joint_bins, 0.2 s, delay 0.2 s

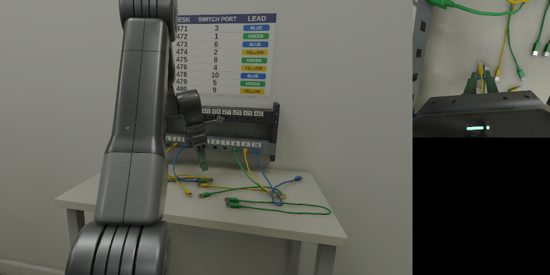R joints -32 37 80 -15 64 87, 567 183 857, 12 -20 -97, -75 -66 4, 20. Torso joints 312. Base. Camera -145 -244 1144, 84 50 -22, 51 -86 3

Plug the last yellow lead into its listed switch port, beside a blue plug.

129 133 128 129 126 127 46 128 128 128 128
